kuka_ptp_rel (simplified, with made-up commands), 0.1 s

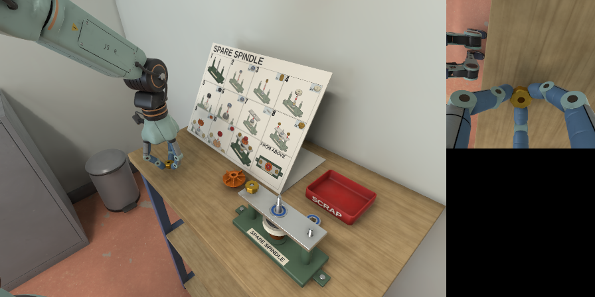R joints -21 12 110 -6 49 40, 392 150 35, -1 -1 -100, 96 -28 -1, 21, tips 0 -19 145, 17 9 147, -15 9 146. Torso joints 173. Base. Camera 183 -404 486, 47 65 -59, 77 -63 -9

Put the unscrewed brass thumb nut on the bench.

PTP_REL {A1 -0.04, A2 0.46, A3 0.23, A4 0.15, A5 -0.59, A6 0.38}
GRIP(6.3)
